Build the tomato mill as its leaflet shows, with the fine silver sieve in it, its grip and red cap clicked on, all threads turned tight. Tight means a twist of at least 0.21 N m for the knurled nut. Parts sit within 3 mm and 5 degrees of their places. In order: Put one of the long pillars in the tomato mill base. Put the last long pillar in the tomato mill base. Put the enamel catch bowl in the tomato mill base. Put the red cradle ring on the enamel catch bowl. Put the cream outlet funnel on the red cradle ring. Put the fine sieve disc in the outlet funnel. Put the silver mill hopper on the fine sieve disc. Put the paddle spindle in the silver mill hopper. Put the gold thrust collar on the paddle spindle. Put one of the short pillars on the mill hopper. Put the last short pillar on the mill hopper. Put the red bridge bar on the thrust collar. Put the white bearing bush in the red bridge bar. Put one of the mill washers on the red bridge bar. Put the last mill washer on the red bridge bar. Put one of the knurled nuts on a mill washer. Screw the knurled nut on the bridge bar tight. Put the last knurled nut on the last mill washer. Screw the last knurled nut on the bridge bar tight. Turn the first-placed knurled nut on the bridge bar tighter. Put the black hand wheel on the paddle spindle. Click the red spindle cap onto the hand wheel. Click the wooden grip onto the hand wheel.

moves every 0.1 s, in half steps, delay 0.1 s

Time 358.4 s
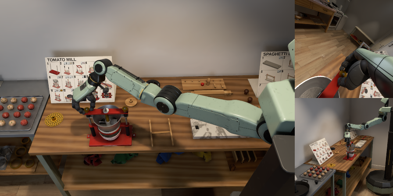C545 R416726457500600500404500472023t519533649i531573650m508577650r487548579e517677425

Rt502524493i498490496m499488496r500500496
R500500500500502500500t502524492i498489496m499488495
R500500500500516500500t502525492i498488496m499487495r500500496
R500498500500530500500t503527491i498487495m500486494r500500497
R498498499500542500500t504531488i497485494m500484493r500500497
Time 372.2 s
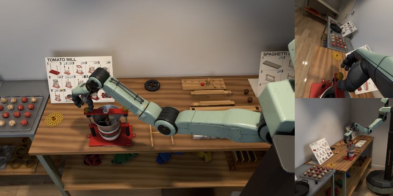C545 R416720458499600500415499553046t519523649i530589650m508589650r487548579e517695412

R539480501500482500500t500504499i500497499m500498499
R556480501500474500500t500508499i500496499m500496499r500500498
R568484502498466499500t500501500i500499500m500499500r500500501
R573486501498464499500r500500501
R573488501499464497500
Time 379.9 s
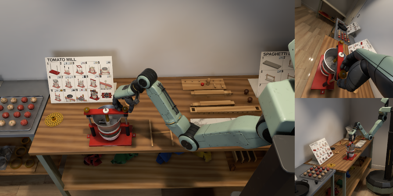C545 R465726458501600501403500524039t519527648i531585649m508584650r487548574e545725417

R502498501497410501500
R500500500497444501500i500499500
Rr500500501
R501498498499496502500
hold
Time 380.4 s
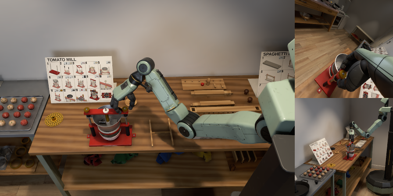C545 R465726458500600500404500473038t520527649i531585650m508584650r487548579e544719424

Rt500502500i500498500m500498500
Rt500505500i500494500m500495500
hold
R501500498t500504500i500494500m500495500
Rt500504500i500494500m500495500
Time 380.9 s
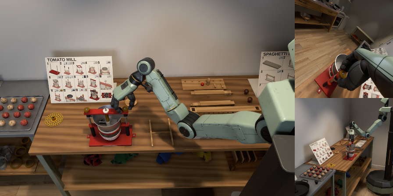C545 R465726458500600500404500473030t520531649i531580650m508580650r487548580e544719424

Rt500504500i500494500m500495500
Rt500504500i500494500m500495500
Rt500499500i500494500m500500499
Rt500502499i500499499m500499499
Rt501515496i498494497m500493497r500500498
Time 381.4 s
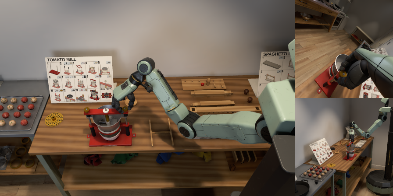C545 R465726458500600500404500473022t520533649i531573651m508576650r487548580e544719424

Rt503529491i497489495m499487495r500500496
Rt502527491i498488496
R500498500500504500500r500500496
R499498502500520500500r500500497
R497498501500542500500t502524492m500487495r500500497
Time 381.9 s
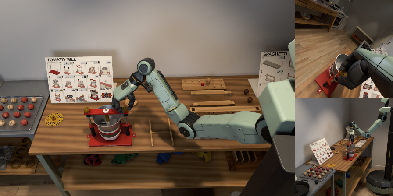C545 R465726458500600500403500476018t520536648i531572650m508576649r487548575e545720423

R497498501500568500500t503528490i497487495m500485494r500501497
R499500502500584500500t506534487i497486495m499483493r500501497
R499498502502584501500t510535486m498481492r500501497
R500498504503574499500m498480491r500501497
R500498506501546498500t515534487i497488495
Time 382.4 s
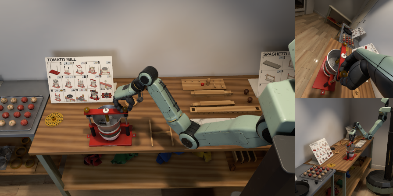C545 R465726457499600500409500541016t511537647i531568649m508577650r487550570e545728412

hold
R502498505502504501500t516534487r500502499
hold
Rt517535486i497487495
R500498504501504498500
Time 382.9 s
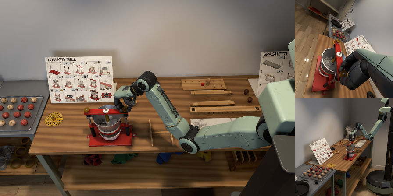C545 R465726457499600500415499552016t512537647i531569649m508576650r487552568e545728411

R500498504501514498500t518535486
R500498504500526500500
R500498504500532500500
R501498503500532500500t516535486i496485494
R501498503500522500500
